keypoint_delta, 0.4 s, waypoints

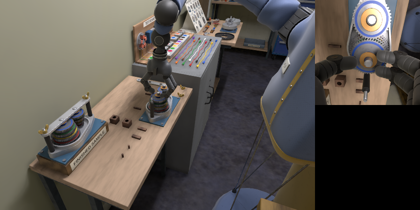R 2 547 849, -4 100 1, 92 4 -38, 31, tips 0 -29 159, 15 25 160, -15 25 160. Base. Camera 656, 0 58 81, 100 0 0

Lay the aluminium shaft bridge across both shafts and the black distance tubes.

R500492500495501503505501498t500498500i500504500m500503500 B500500500
